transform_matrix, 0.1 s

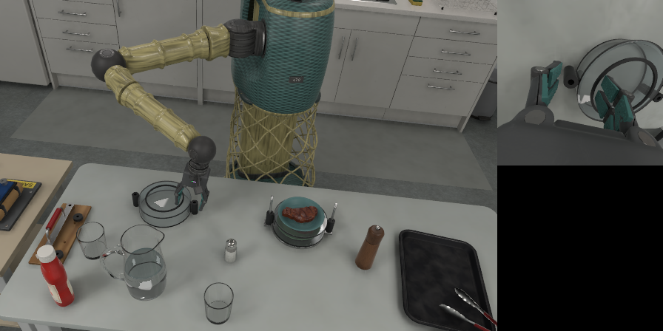R 624 -449 58, -5 -17 -98, -26 -95 18, 70. Base. Camera 1621 -478 1071, -74 16 -65, 16 99 7
matrix: 0.964 -0.263 -0.047 0.624 -0.267 -0.948 -0.172 -0.449 0.001 0.178 -0.984 0.058; gripper: 0.070
base: 0.000 0.000 0.000

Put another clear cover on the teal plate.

matrix: 0.964 -0.263 -0.046 0.623 -0.267 -0.948 -0.172 -0.448 0.002 0.178 -0.984 0.058; gripper: 0.028
